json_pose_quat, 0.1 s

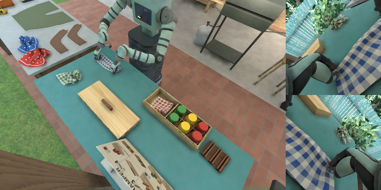R 542 -115 792, 0 0 -100, 100 0 0, 0, tips 13 35 102, 17 47 104, 3 49 104. L 542 102 792, 0 0 -100, -100 0 0, 1, tips 14 -35 102, 17 -48 104, 4 -50 104. Base. Camera 1006 773 1646, -45 -33 -83, -68 73 7
{"right": {"position": [0.542, -0.115, 0.792], "rotation": [0.001, 0.709, 0.705, 0.000], "gripper": 0.000, "thumb": [0.013, 0.035, 0.102], "index": [0.017, 0.047, 0.104], "middle": [0.003, 0.049, 0.104]}, "left": {"position": [0.542, 0.102, 0.792], "rotation": [0.000, 0.708, -0.706, -0.001], "gripper": 0.001, "thumb": [0.014, -0.035, 0.102], "index": [0.017, -0.048, 0.104], "middle": [0.004, -0.050, 0.104]}, "base": [0.000, 0.000, 0.000]}

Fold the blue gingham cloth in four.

{"right": {"position": [0.542, -0.115, 0.797], "rotation": [0.000, 0.709, 0.706, -0.001], "thumb": [0.014, 0.040, 0.101], "index": [0.017, 0.043, 0.103], "middle": [0.003, 0.046, 0.103]}, "left": {"position": [0.542, 0.103, 0.797], "rotation": [0.001, 0.708, -0.706, -0.002], "thumb": [0.014, -0.039, 0.101], "index": [0.017, -0.045, 0.103], "middle": [0.004, -0.048, 0.104]}}
